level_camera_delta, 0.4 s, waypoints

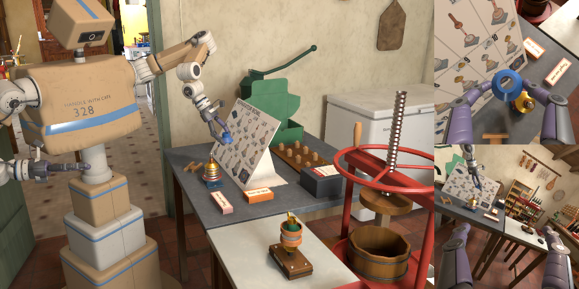R -406 431 982, 95 9 28, 30 -41 -86, 126, tips 0 -74 146, 0 74 147. L 17 496 1364, 52 83 -22, -39 0 -92, 51, tips 0 35 146, 0 -33 146. Base. Camera 1492, -1 36 93, 100 3 0

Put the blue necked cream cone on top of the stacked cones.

R500500500500500500500i500500500 L482528484499506501485t500486497i500520495
